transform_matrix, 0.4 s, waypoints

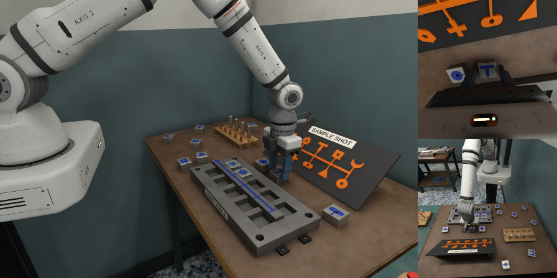R 666 -17 30, 0 0 -100, 14 -99 0, 50. Base. Camera 352 -566 400, 18 90 -40, 98 -22 -4
matrix: 0.989 0.145 0.003 0.666 0.145 -0.989 -0.001 -0.017 0.003 0.002 -1.000 0.030; gripper: 0.050
base: 0.000 0.000 0.000

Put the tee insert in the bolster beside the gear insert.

matrix: 0.989 0.145 0.005 0.667 0.145 -0.989 0.006 -0.017 0.006 -0.005 -1.000 0.029; gripper: 0.008
base: 0.000 0.000 0.001
